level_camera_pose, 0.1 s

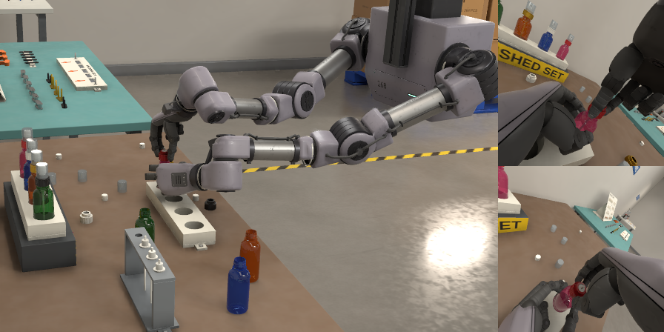R -174 664 1853, 0 100 -1, -67 0 75, 23, tips 11 27 124, 22 65 126, 5 64 126, -12 41 58, -27 39 53. L -170 709 1846, -26 34 90, 96 0 28, 31, tips 17 -24 124, 23 -71 125, 5 -70 125, -12 -43 56, -28 -40 51. Base. Camera 787, 2 35 94, 100 -5 0
R456666713500600499433500575023t500500500i500500500m500500500r500500500l500500500 L457677712474534590596500528031t500500500i500500500m500500500r500500500l500500500 B500500500

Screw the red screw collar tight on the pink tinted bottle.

R457666713500600500439500580022t501501499m500500499 L457677712474534590596500528016t506450472i498529489m500527487
